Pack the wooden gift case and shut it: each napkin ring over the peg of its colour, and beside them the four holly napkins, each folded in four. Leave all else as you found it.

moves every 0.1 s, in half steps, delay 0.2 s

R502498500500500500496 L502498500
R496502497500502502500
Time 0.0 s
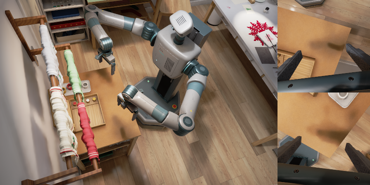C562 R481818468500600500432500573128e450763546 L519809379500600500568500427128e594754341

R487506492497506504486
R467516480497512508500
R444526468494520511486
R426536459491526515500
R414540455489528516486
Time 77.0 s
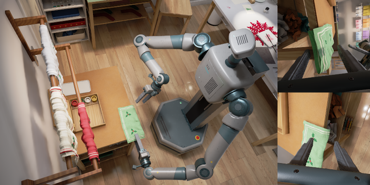C562 R545839412454584473580553528060e543786507 L540858351469520593493402519080e640811293

hold
L502498500500500500492
hold
L502498500500500500492
hold
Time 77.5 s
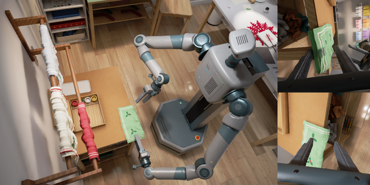C562 R545839412454584473580553528060e543786507 L540858351469520593493402519064e640811293

L502498502500500500492
hold
L502498502500500500492
hold
L502498500500500500492
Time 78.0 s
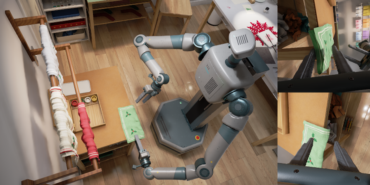C562 R545839412454584473580553528060e543786507 L540858351469520593493402519040e640811293

hold
L500498500500500500492
hold
L502496502500500500492
hold
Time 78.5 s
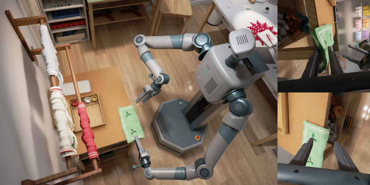C562 R545839412454584473580553528060e543786507 L540858351469520593493402519015e640811293

L502498500500500500493
hold
L502498500500500500495
hold
L502498502500500502497
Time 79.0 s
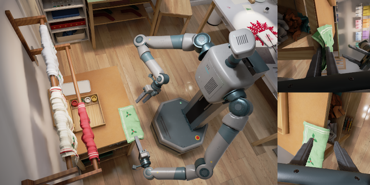C562 R545839412454584473580553528060e543786507 L540858351469520593493402519004e640811293

hold
hold
hold
hold
L502494502496500497500
L502490502494500497500
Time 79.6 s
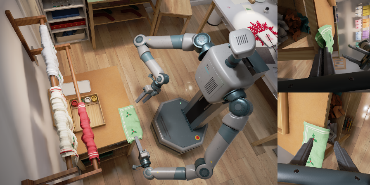C562 R545839412454584473580553528060e543786507 L540858351469520593494402519003e640812293

L499480504487500496500
L501472506483500495500
L499464508477500492500e501448456
L501460508473500491500
L498458510469500491500
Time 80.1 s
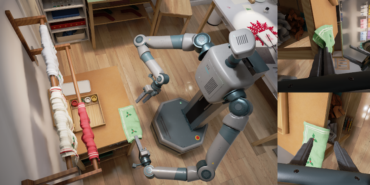C562 R545839412454584473580553528060e543786507 L540854352470532590490405530003e641806288

L498460512467500490500
L497462516467500489500
L497462518467500489500
L494464521465500488500
L494466521465500488500
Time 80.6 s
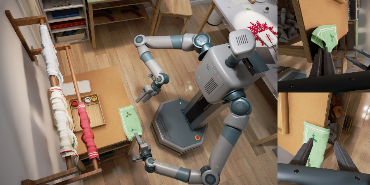C562 R545839412454584473580553528060e543786507 L539846355473554580483416551003e638792279

L494466523465500488500
L494468525465500488500
L493470529465500488500
L493472531465500488500
L490474533465500488500
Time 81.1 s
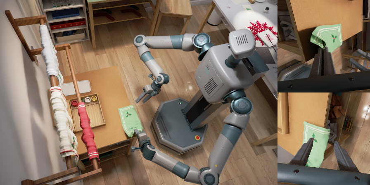C562 R545839412453584473580553528060e543786507 L537840359478572566477431568003e628777278

L490474533465500488500
L490476533465500488500
L490478533465500488500
L490482535467500489500
L490484537467500490500
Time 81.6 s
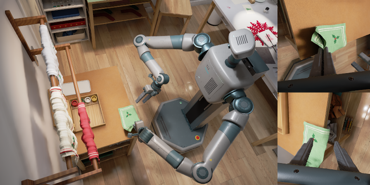C562 R545839412454584473580553528060e543786507 L535835366485587546472451583003e613765284

L490486539467500490500
L490486539467500490500
L490490539469500489500
L490492539469500489500
L487494540469500489500
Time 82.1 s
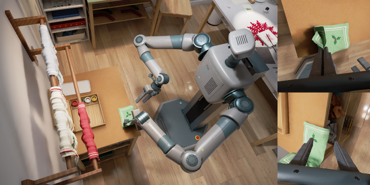C562 R545839412454584473580553528060e543786507 L533833374492597525469474591003e597756297

L487496540471500491500
L489500541471500491500
L489502541471500491500
L489504541473500491500
L489506541473500491500
